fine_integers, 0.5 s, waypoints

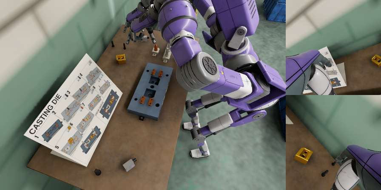R 552 -361 153, 0 0 -100, 100 0 0, 72, tips 15 -12 123, 15 106 124, 6 44 75, -10 40 66. L 507 -35 319, 0 0 -100, -100 0 0, 72, tips 15 12 123, 15 -106 124, 6 -44 74, -10 -40 66. Base. Camera 504 577 792, 0 -57 -82, -100 2 -2
55205,-36118,15293,22172,22250,32,7188,1511,-1228,12299,1544,10551,12378,594,4369,7456,-1001,4016,6622,50673,-3527,31904,22206,-22208,-6,7191,1516,1231,12299,1539,-10556,12376,583,-4364,7412,-985,-3978,6649,0,0,0

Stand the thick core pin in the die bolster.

55216,-36139,15274,22172,22251,31,7145,1492,-1200,12307,1565,10563,12422,583,4285,7506,-1014,3972,6663,50679,-3560,31893,22201,-22214,-9,7181,1507,1200,12308,1562,-10569,12420,581,-4363,7401,-987,-3977,6638,1476,-4535,0
